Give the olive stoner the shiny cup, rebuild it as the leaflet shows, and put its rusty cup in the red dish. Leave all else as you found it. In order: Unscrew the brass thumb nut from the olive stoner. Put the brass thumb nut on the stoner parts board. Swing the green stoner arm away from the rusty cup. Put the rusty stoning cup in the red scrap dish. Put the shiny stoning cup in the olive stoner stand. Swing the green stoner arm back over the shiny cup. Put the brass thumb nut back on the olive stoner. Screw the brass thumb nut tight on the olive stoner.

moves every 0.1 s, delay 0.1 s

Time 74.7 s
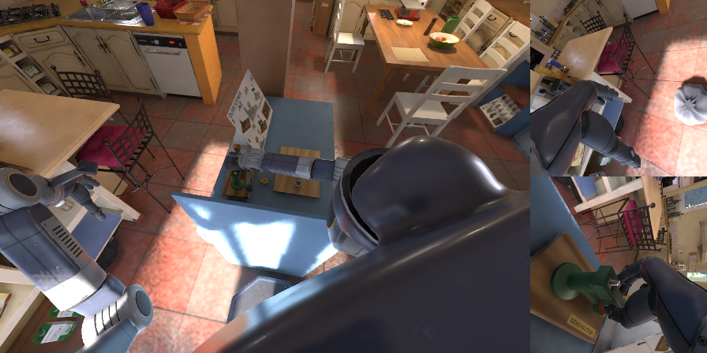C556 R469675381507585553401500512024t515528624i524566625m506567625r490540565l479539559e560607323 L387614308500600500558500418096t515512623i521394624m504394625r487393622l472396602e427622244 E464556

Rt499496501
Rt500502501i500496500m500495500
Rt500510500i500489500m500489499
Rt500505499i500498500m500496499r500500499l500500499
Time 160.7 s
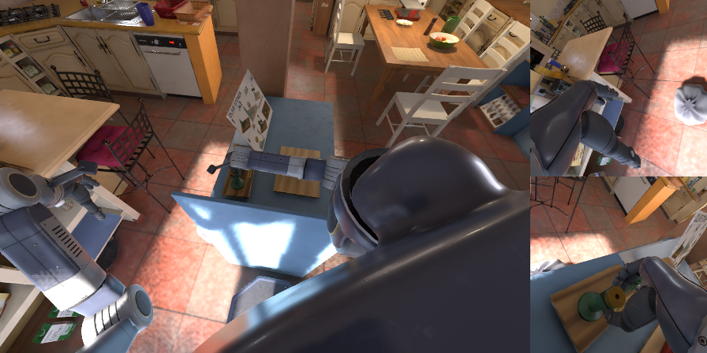C556 R467669371501600501452500587039t515520624i524574625m506573624r490543559l478540553e555607325 L387614308500600500558500418096t515512623i521394624m504394625r487393622l472396602e427622244 E464556

R500499499499464501500r500500503l501498503
R501499500500469501500r500501503l501499503e500467520
R500498500500472501500r500500502
R500498501500473500500
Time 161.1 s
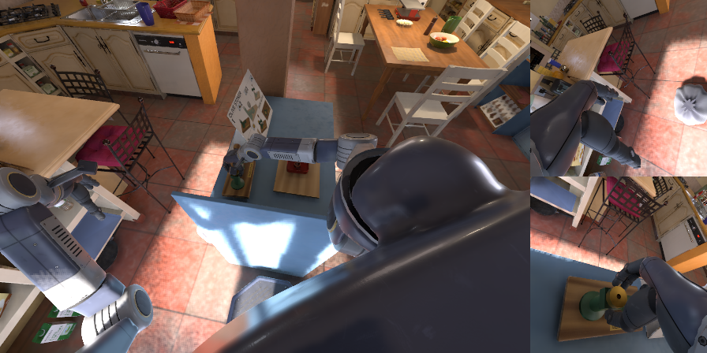C556 R468669370501600500412501548039t515520624i524574625m506574625r490541564l479538558e561593333 L387614308500600500558500418096t515512623i521394624m504394625r487393622l472396602e427622244 E464556

R499498500499471500500r500499501l500501501
R499498499499469500500
R499499498500468501500l500500501
R500499499500463500500e470511502
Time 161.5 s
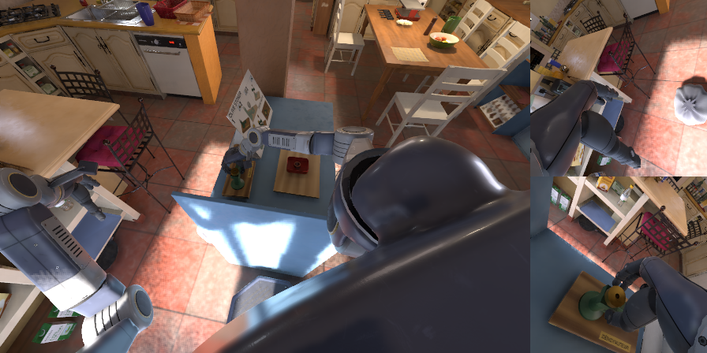C556 R468669371501600500400501507039t515520624i524574625m506574626r490540566l479539559e557593335 L387614308500600500558500418096t515512623i521394624m504394625r487393622l472396602e427622244 E464556

R501500499500454500500
R499499497500457500500
R498498498500477501500
hold
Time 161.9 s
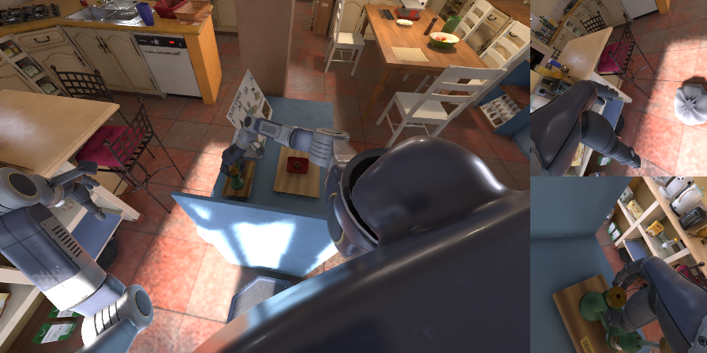C556 R467669371500600500414500449039t515520624i524574625m506574626r490540566l479539560e541594337 L387614308500600500558500418096t515512623i521394624m504394625r487393622l472396602e427622244 E464556

hold
hold
hold
Rt500503500i500497500m500496500
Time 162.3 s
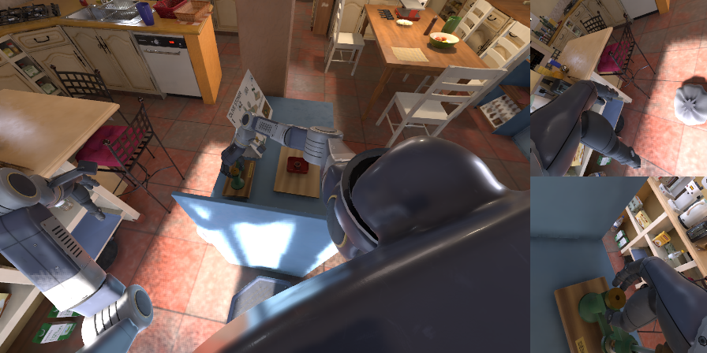C556 R467669371500600500417500445039t515520624i524574625m506574626r490540566l479539560e539594338 L387614308500600500558500418096t515512623i521394624m504394625r487393622l472396602e427622244 E464556

R500499499t500505500i500495500m500495500
Rm500495500
Rt500504500i500495500m500495500
R501499498501505500500t500507499i499497500m500496499
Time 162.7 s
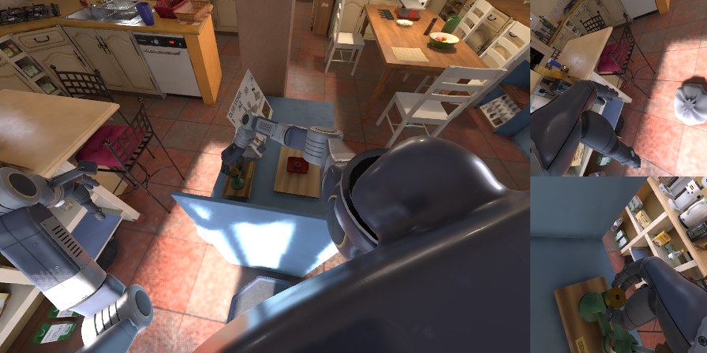C556 R468669371500600500417500445032t515523624i524570625m506570626r490540566l479539560e539594337 L387614308500600500558500418096t515512623i521394624m504394625r487393622l472396602e427622244 E464556

R501499499501512499500t502522494i498491498m500490496r500501498l500501498
R502500499500526499500t504534487i498485495m500484493r500500497l501500497e527504494
R501500499500540500500t504531488i498485495r500500497l501500497
R501499499501543501500t503528490i498486496r500500497l501500497
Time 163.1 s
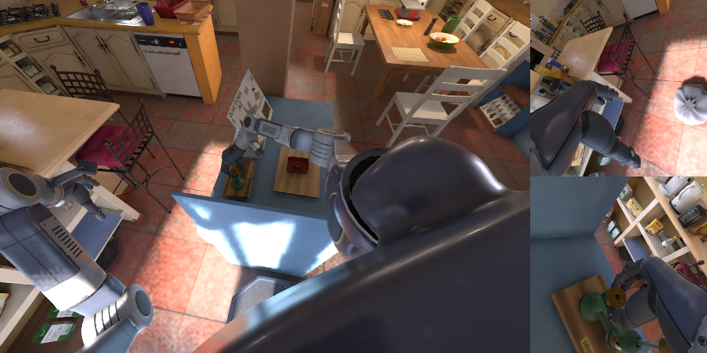C556 R468669371501600500407501463028t515526624i524568625m506569626r490541564l479539558e546595336 L387614308500600500558500418096t515512623i521394624m504394625r487393622l472396602e427622244 E464556

R501499499501538501500t503526491i498487496m499485494r500500497e526496495
R501499499500534500500t503525491i498488496m499486494r500500497l500500498e516495497
R500499499500533500500t503522493i498489497m499487495r500500497l500500498e510508491
R500499498500534500500t503520494i498490497m500488495l500501498e506521484
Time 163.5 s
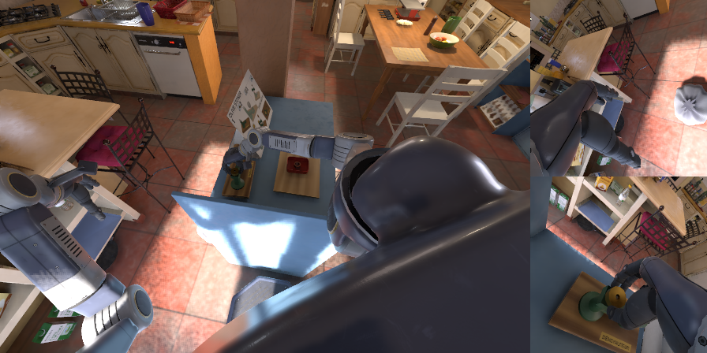C556 R468669371501600500402501520028t515526624i525568625m506569625r490540560l479539555e559595333 L387614308500600500558500418096t515512623i521394624m504394625r487393622l472396602e427622244 E464556

R500499498500534500500t503520494m500489496r500501498l500501498
R500499499500535500500
R500499499501540500500t504520494m500488496r499501498l500501499
R500499499501546500500t504522493i498489497m500487495r499501499l500501499
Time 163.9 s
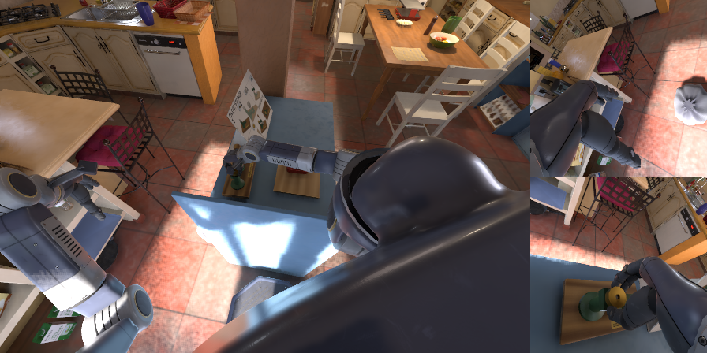C556 R467669371500600500424500565028t514526624i525568625m506569625r491541558l479540552e560605325 L387614308500600500558500418096t515512623i521394624m504394625r487393622l472396602e427622244 E464556

R500499500501551500500t504524492e464524487
R500498500500554499500i497488497m499486495r500502499l500501499
R501498500500556499500e449504504
R501499500501556499500
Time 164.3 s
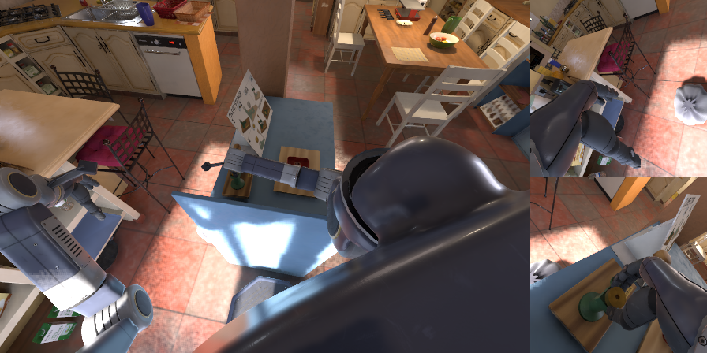C556 R467669371500600499488500599028t515526624i524568625m506569625r490542556l478542551e546616319 L387614309500600500558500418096t515512623i521394624m504394625r487393622l472396602e427622244 E464556

R501498500501556499500
R501498500501554499500i499490497m500489496e443484508
R501498499500537499500
R501498499500515500500
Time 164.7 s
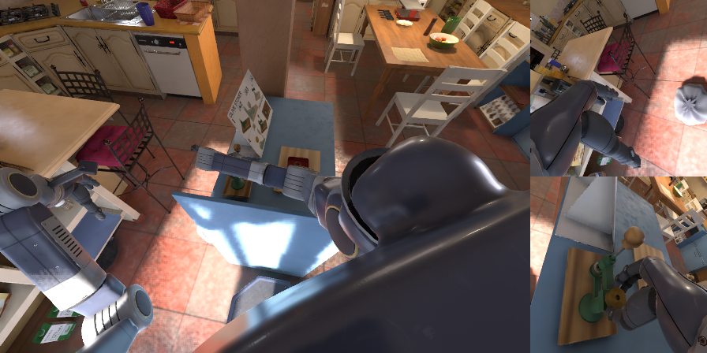C556 R468669371500600501565500576028t515525624i524567625m505568625r490543556l478542551e524613322 L387614308500600500558500418096t515512623i521394624m504394625r487393622l472396602e427622244 E464556

R502498499500503500500t504523492
hold
Rt504520495i498492498m500491497
R501498499500496499500t501508498i499497499m500496498
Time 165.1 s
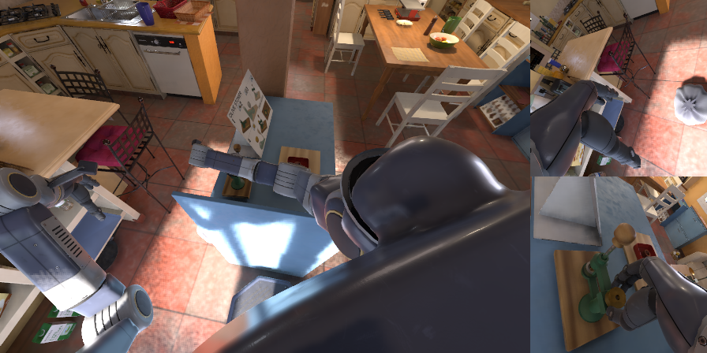C556 R467669371500600501574500567028t515525624i524567625m505568625r490543556l478542551e520612322 L387614308500600500558500418096t515512623i521394624m504394625r487393622l472396602e427622244 E464556

R501498499500490499500t499500500i500501500m500501500
R501499499499474500500t499499500i500502500m500502500
R502499500499456500500t499498500i500502500m500503500e544510497
R502500498500447500500t499497500i500504500m500504500
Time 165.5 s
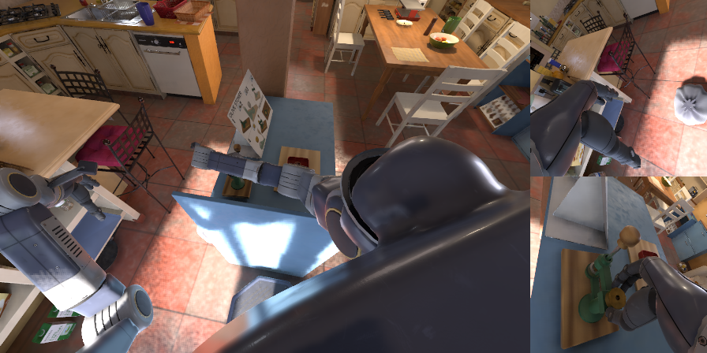C556 R468669371500600500560499580032t515523624i524569625m505570625r490543556l478542551e525614321 L387614308500600500558500418096t515512623i521394624m504394625r487393622l472396602e427622244 E464556

R502500498500445500500t500497500m500504500r500498504l500498503e552506493
R501500498499444500500i500503500m501503500r500499503l500499503
R500500498499444500500m501501500r500498507l501498506e545489502
R499500498500448500500l501500503
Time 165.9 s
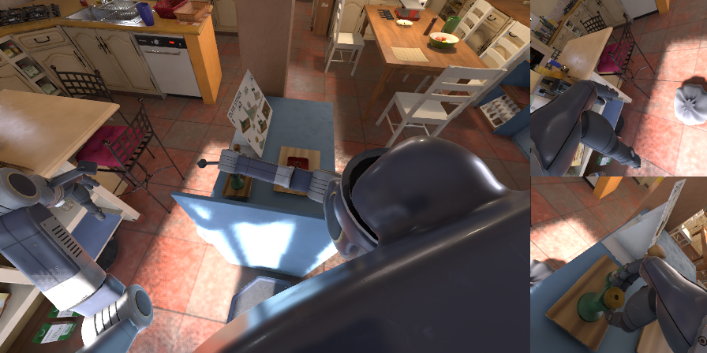C556 R467669371501600500483500599040t514519624i524573625m505574625r490542559l478541553e547616319 L387614308500600500558500418096t515512623i521394624m504394625r487393622l472396602e427622244 E464556

R500500498500452500500r500500504l500500503e528472519
R501500498499457501500r500500502l500500502
R502499500499462501500r500500502
R501498500499466501500
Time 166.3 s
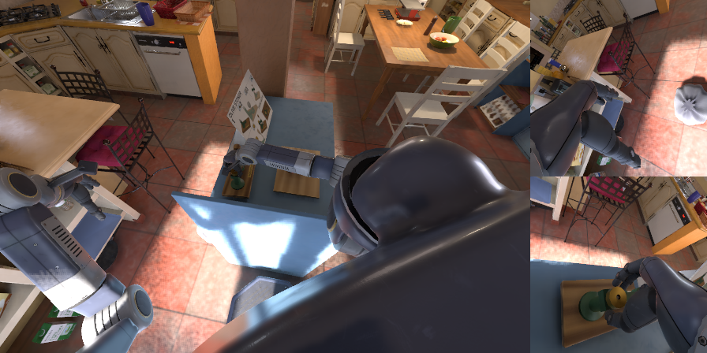C556 R467669371501600500422501563041t515519624i524574625m506574625r490541564l478540557e560605325 L387614308500600500558500418096t515512623i521394624m504394625r487393622l472396602e427622244 E464556

R500498500500468500500l500500501
R499499500500467500500
R499499499499465501500
R500499498499464501500l501499501
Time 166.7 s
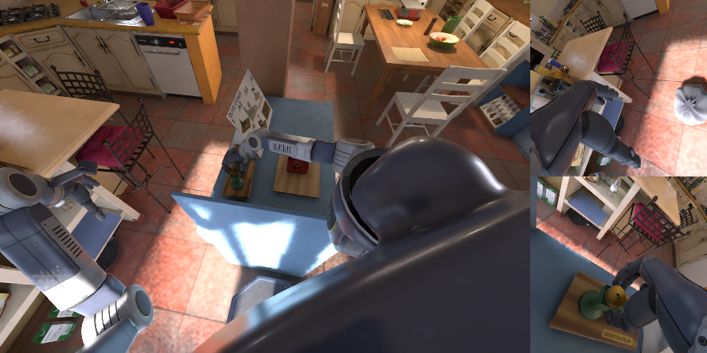C556 R468669371502600501402501517041t515519624i524574625m506574625r490541566l478540559e558598331 L387614308500600500558500418096t515512623i521394624m504394625r487393622l472396602e427622244 E464556

R500499499500458500500
R500499499500452500500e450487516
R499498498500464501500
R499497499500485501500
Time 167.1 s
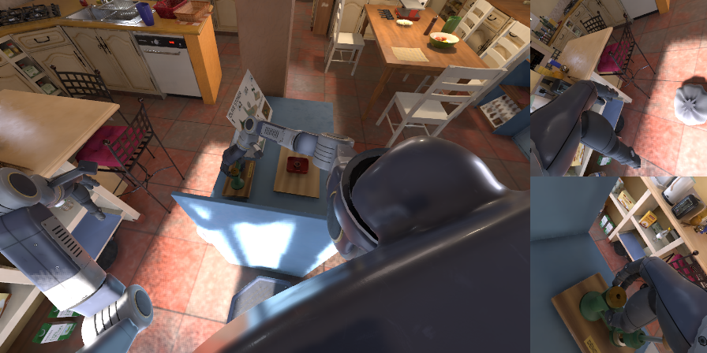C556 R468669371501600500410501456041t515519624i524574625m506574625r490541566l479539560e543596336 L387614308500600500558500418096t515512623i521394624m504394625r487393622l472396602e427622244 E464556

R501499498
hold
hold
hold
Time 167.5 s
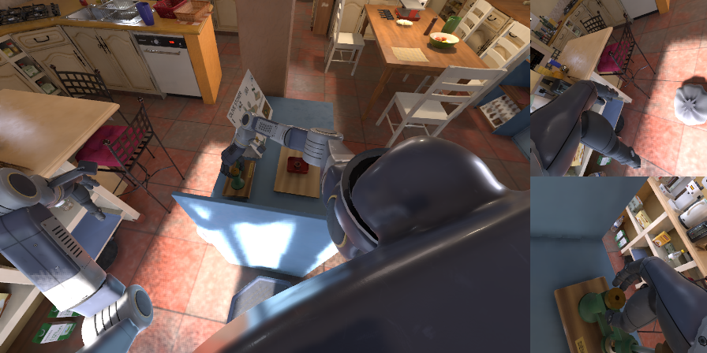C556 R467669371500600500417500444041t515519624i524574625m506574625r490541566l479539560e539595337 L387614308500600500558500418096t515512623i521394624m504394625r487393622l472396602e427622244 E464556

Rt500505500i500496500m500495500
hold
R500499499i500496500m500495500
Rt500504500i500496500m500495500
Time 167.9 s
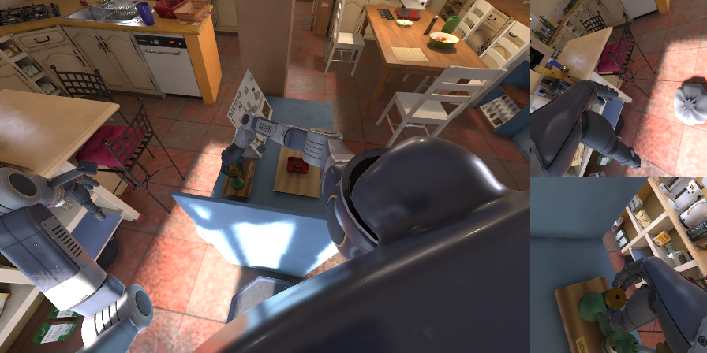C556 R467669371500600500417500445034t515522624i524571625m506571625r490541566l479539560e539595337 L387614308500600500558500418096t515512623i521394624m504394625r487393622l472396602e427622244 E464556

Rt500499500i500496500m500499500
Rt501513497i499494499m500494497r500500499l500500499
R501500499501504499500t503527491i498488496m500487494r500500497l500500497
R501499499501510500500t504536486i497483495m499482493
R501499499500521500500t504534487m499483493r500500497l501500497
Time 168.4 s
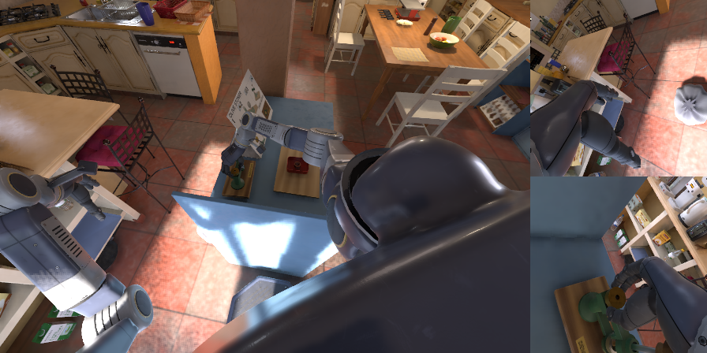C556 R468669371501600500416501447028t515525624i524568625m506568625r490540564l479539558e540595337 L387614308500600500558500418096t515512623i521394624m504394625r487393622l472396602e427622244 E464556

R501499499500532500500t504534487i497483495m499482493r500500497e531506492
R500499499501538500500t504532488i498483495m500483494l501501498
R500499499501539500500t503529489i498485495m500485494r500500497l500501498
R501500499500537500500t503525491i498487496m500487495l500500498
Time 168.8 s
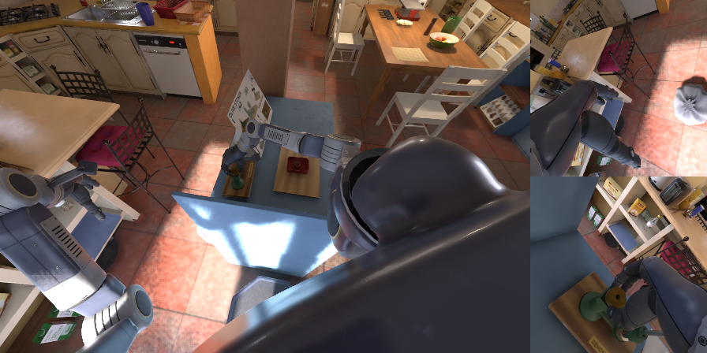C556 R467669371501600501401501486027t515526624i524568625m505568625r490540561l479539555e553598333 L387614308500600500558500418096t515512623i521394624m504394625r487393622l472396602e427622244 E464556

R501500499500536501500t502520494i498490497m500489496r500501497l500500498e515510488
R500500499500535501500t502518495m501490497l500501498e507522481
R500499499500534500500i499491498
R500499499500535500500t502518495r499501499l500501499
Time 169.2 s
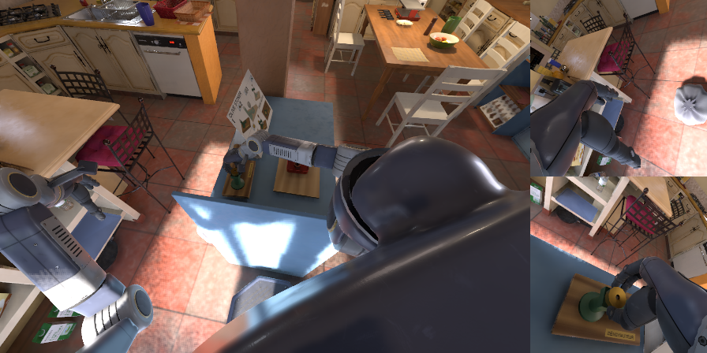C556 R467669371500600500408500539028t514525624i524568625m506568625r490541558l479540552e560603327 L387614308500600500558500418096t515512623i521394624m504394625r487393622l472396602e427622244 E464556

R500499499500537500500t502519495l500501499
R500499499501538500500t503521494i498490497m499489496r500501499
R500499499501539499500r500501499
R501499499500539499500t503522494r500501499
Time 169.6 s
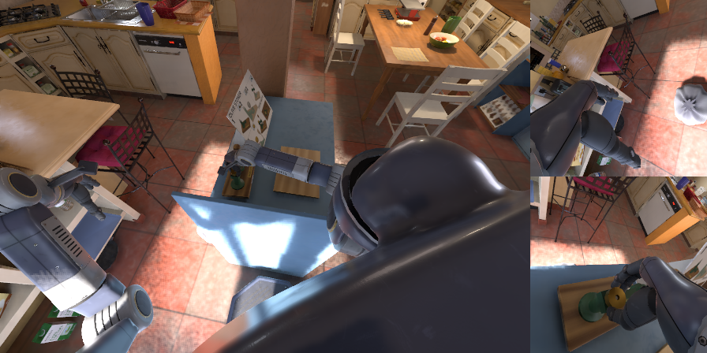C556 R467669371500600500442500581028t514525624i524568625m506568626r490542557l478542551e556613319 L387614308500600500558500418096t515512623i521394624m504394625r487393622l472396602e427622244 E464556

R501499499500539499500i498490497e469508499
R501499499501539499500
R501499500501539500500t503522493i498489497m500488495
R501499499501530500500
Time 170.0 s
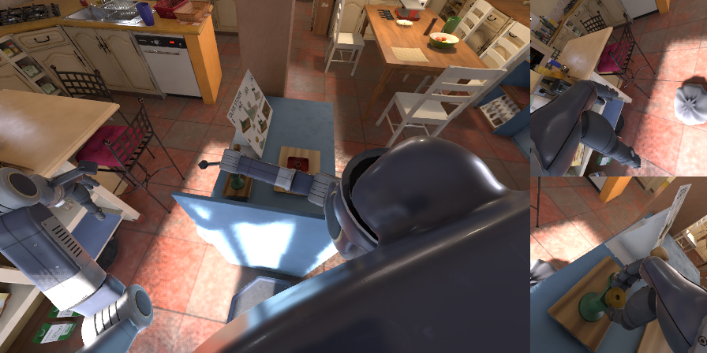C556 R467669371500600500496500600028t514525624i524568625m506568625r490543556l478542551e543618316 L387614308500600500558500418096t515512623i521394624m504394625r487393622l472396602e427622244 E464556

R501499499500515500500
Rt504523493
hold
Rt505524493i498489497
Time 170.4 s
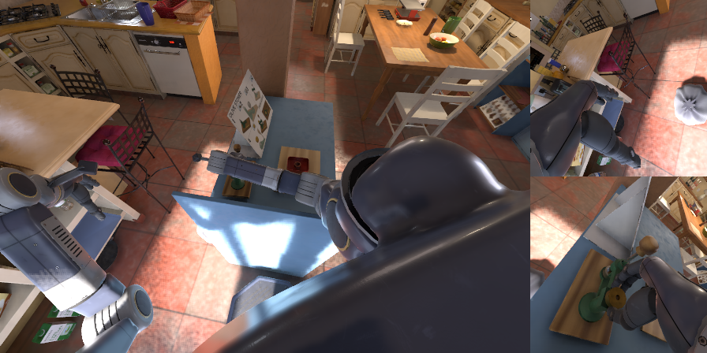C556 R468669371500600500524500597028t513525624i524568625m506568625r490543556l478542551e536618317 L387614308500600500558500418096t515512623i521394624m504394625r487393622l472396602e427622244 E464556

R501499499500505500500
R501499499500515500500e485494507
R501499499501522500500
R501499499501524500500
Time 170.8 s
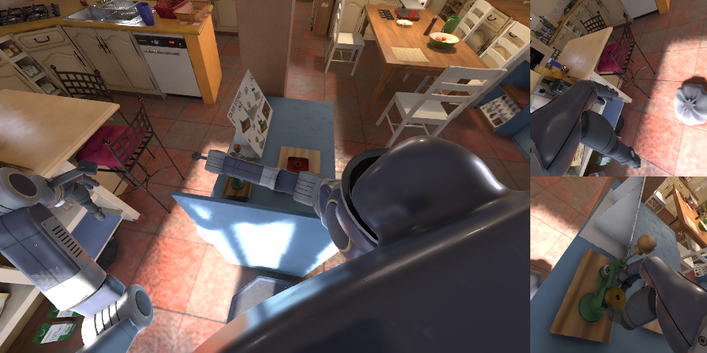C556 R467669371500600500533500594028t514525624i524568625m506568625r490543556l478542551e533617318 L387614308500600500558500418096t515512623i521394624m504394625r487393622l472396602e427622244 E464556

R501499499500524500500
R501499499500524500500
R502498499500519499500t507523493
R502498498
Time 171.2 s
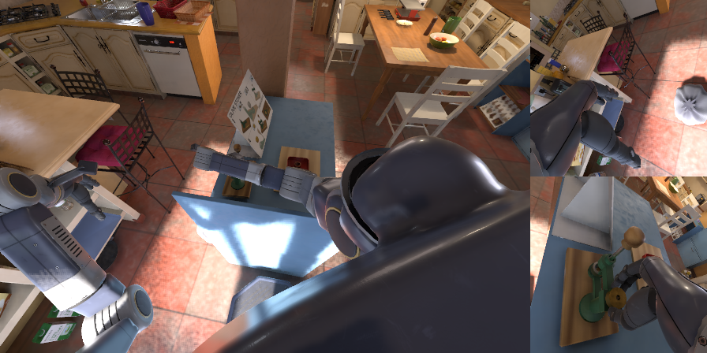C556 R467669371500600501564500577028t511526624i524567625m506568625r490543556l478542551e523614320 L387614308500600500558500418096t515512623i521394624m504394625r487393622l472396602e427622244 E464556

R502499498500503500500t510522494m499488496
R501499499
hold
hold
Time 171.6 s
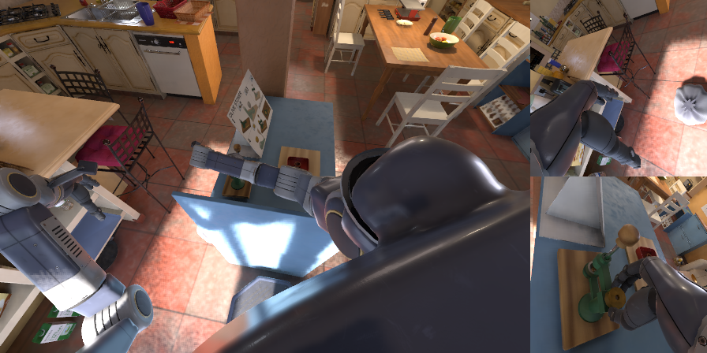C556 R468669371501600500570499571028t512525624i524568625m506568625r490543556l478542551e520614320 L387614308500600500558500418096t515512623i521394624m504394625r487393622l472396602e427622244 E464556

R501499499500500500500t505511498i499495499m500494498
Rt499500500i501500500m501500500
Rt500499500i500502500m500502500
Rt500498500i500503500m500503500
Rt501497500i499504500m499504500
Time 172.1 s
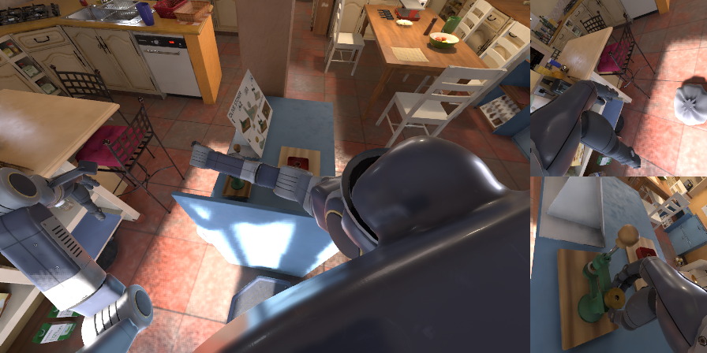C556 R468669371501600500570499571031t511523624i525569625m506569625r490543556l478542551e521614320 L387614308500600500558500418096t515512623i521394624m504394625r487393622l472396602e427622244 E464556

R500498499t502492500i500507500m500507500r500499502l500499501
R500491499t502493500i500506500m500506500r500497503l501497503
R501482499t502496500i500504500r500498506l501498505
R501472499500498500500t502499500m500502500r500499504l500499503e503493508
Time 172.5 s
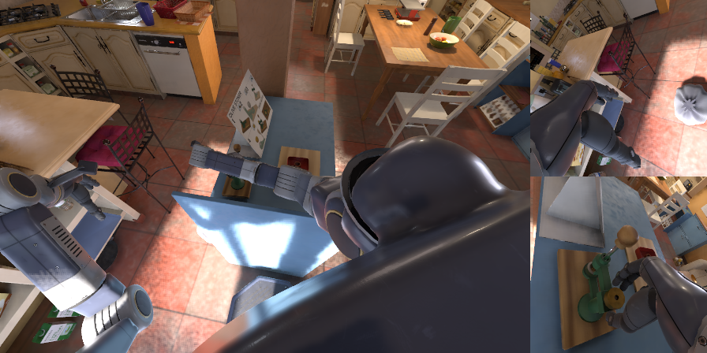C556 R467667371501600500570499571045t513517624i524576625m506576625r490541558l478540552e520613320 L387614308500600500558500418096t515512623i521394624m504394625r487393622l472396602e427622244 E464556

R501463499500495500500l500500502e506492510
R501458499500488500500r500500502l500500502e511493510
R501456499500480500500e516493510
R501456499500477500500r500500502e517492511
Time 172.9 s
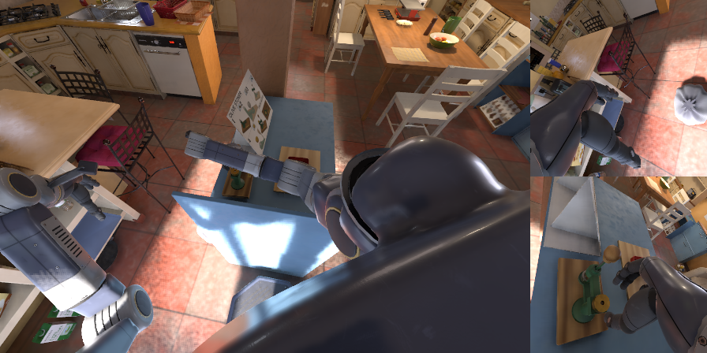C556 R467653371500600501563499578047t514516624i524577625m506578625r490540562l478539556e524611324 L387614308500600500558500418096t515512623i521394624m504394625r487393622l472396602e427622244 E464556

R501459499500478500500r500500502l501500502e515491511
R500464499500481500500r500500502
R500468499500483500500r500500502l500500502
R500474499500486500500l500500501
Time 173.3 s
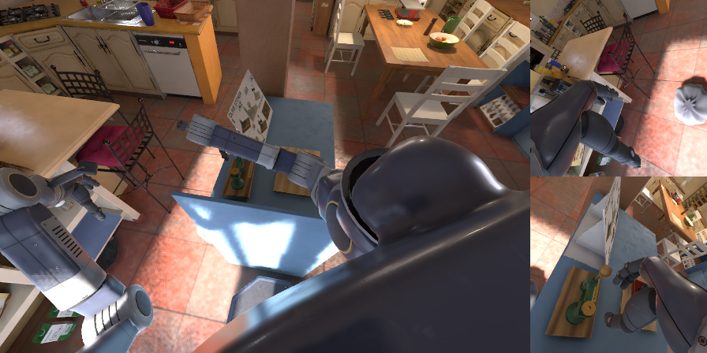C556 R467635371500600501535499594047t514516624i524577625m506578625r490540565l479539559e531608328 L387614308500600500558500418096t515512623i521394624m504394625r487393622l472396602e427622244 E464556

R500480499500490500500
R501489499500494500500
R501496499
hold
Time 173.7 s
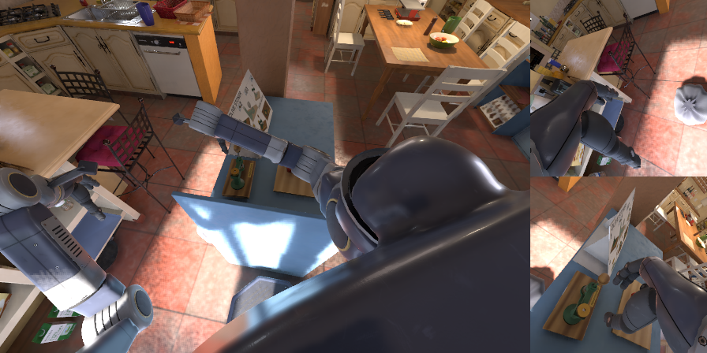C556 R467627371500600501519499598047t514516624i524577625m506578625r490540566l479539560e534605330 L387614308500600500558500418096t515512623i521394624m504394625r487393622l472396602e427622244 E464556

hold
hold
hold
hold
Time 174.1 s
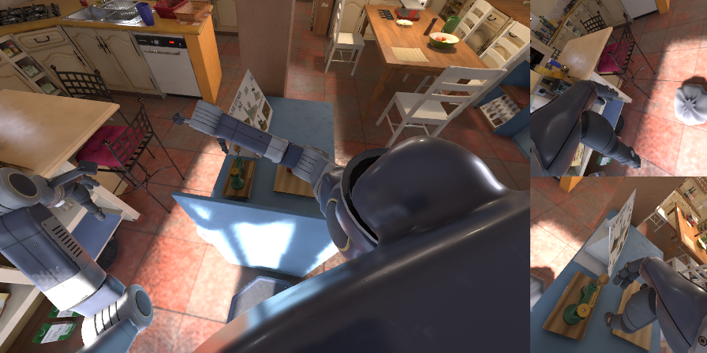C556 R467627371500600501519499598047t514516624i524577625m506578625r490540566l479539560e534605330 L387614308500600500558500418096t515512623i521394624m504394625r487393622l472396602e427622244 E464556

hold
hold
hold
hold
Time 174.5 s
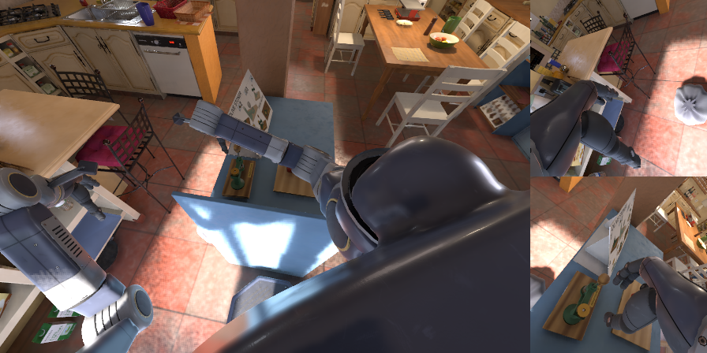C556 R467627371500600501519499598047t514516624i524577625m506578625r490540566l479539560e534605330 L387614308500600500558500418096t515512623i521394624m504394625r487393622l472396602e427622244 E464556

done
